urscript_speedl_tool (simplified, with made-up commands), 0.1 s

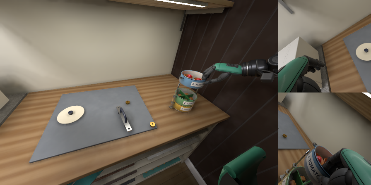R 361 236 443, -28 91 30, -74 -40 54, 0, tips 16 41 123, 22 54 124, 5 52 124, -12 56 121, -28 52 109. L -437 147 116, 0 100 0, 52 0 -85, 96, tips 15 12 123, 21 -106 124, 4 -106 125, -13 -107 122, -28 -104 102. Base. Camera 460, 3 59 81, 100 -5 0

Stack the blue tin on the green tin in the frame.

right: speedl(in_tool([0.009, -0.036, 0.077, 0.00, 0.00, 0.00]), a=5)
right: rq_move(254)
right: set_thumb([0.000, 0.000, 0.000])
right: set_index([0.000, 0.000, 0.000])
right: set_middle([0.000, 0.000, 0.000])
right: set_ring([0.000, 0.000, 0.000])
right: set_little([0.000, 0.000, 0.000])
left: speedl(in_tool([0.000, 0.000, 0.000, 0.00, 0.00, 0.00]), a=5)
left: rq_move(0)
left: set_thumb([0.000, 0.000, 0.000])
left: set_index([0.000, 0.000, 0.000])
left: set_middle([0.000, 0.000, 0.000])
left: set_ring([0.000, 0.000, 0.000])
left: set_little([0.000, 0.000, 0.000])
set_base([0.000, 0.000, 0.00])
